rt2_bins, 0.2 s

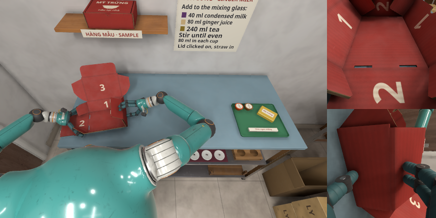R 465 -122 61, 5 94 -34, 2 34 94, 70, tips 0 -46 145, 12 40 146, -12 42 147. L 485 109 18, -5 -90 -43, -100 7 -3, 126, tips 0 102 126, 12 -102 129, -12 -103 129. Base. Camera -121 -193 833, 57 -16 -80, -24 -97 2

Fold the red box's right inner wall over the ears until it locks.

0 129 126 128 134 127 128 113 128 128 128 128 130 129 128 129 127 128 124 129 126 131 129 0 128 128 128 128 128 128 128 128 128 128 128 128
